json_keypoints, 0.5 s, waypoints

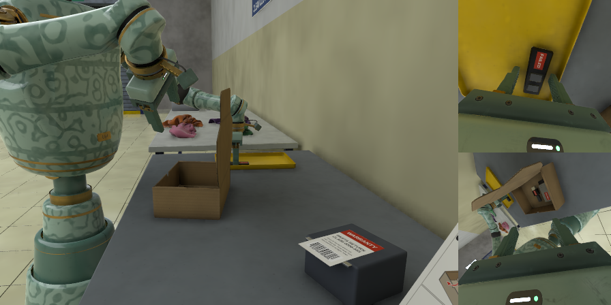R 478 -209 276, -16 68 -71, -9 -73 -68, 70. L 441 378 21, 0 -1 -100, 32 -95 1, 60. Base. Camera 825 -831 353, -31 92 -23, 95 32 0
{"right": {"points": [497.2, -291.4, 362.0, 482.2, -176.5, 307.1, 474.1, -242.3, 245.9]}, "left": {"points": [441.0, 378.7, 140.6, 453.3, 340.0, 20.8, 427.9, 415.8, 20.4]}, "base": [0.0, 0.0, 0.000]}

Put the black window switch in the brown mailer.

{"right": {"points": [496.9, -291.3, 362.3, 481.9, -176.4, 307.3, 473.8, -242.2, 246.2]}, "left": {"points": [439.9, 378.4, 139.4, 447.2, 359.0, 19.5, 433.8, 397.4, 19.3]}, "base": [0.0, 0.1, 0.000]}
